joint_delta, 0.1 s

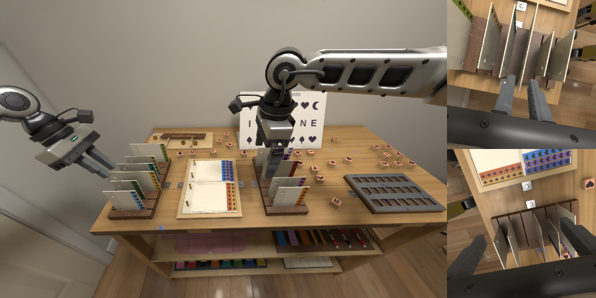R joints 108 36 -99 107 -76 88 -21, 413 -121 158, 0 0 -100, 100 -1 0, 110. L joints 92 75 -91 101 112 -81 -66, 415 312 117, 0 -41 -91, -100 1 0, 20. Torso joints 408. Base. Head -2 40. Camera 125 -3 430, 76 -3 -65, -3 -100 0

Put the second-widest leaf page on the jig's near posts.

L485504495506493517495500 B500500500
